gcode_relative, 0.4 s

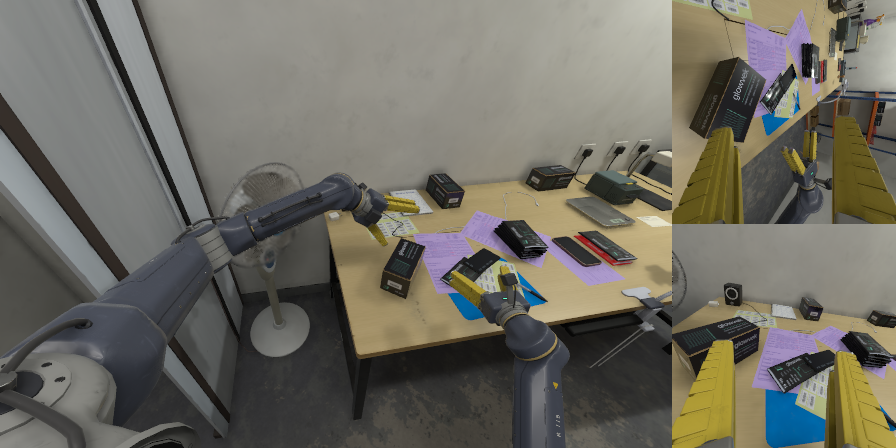R 728 -123 165, 88 45 -18, 47 -88 8, 110. L 749 115 250, 45 -67 -59, 33 -48 81, 110. Camera 99 35 747, 72 32 -62, 41 -91 0

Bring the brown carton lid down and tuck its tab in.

M2
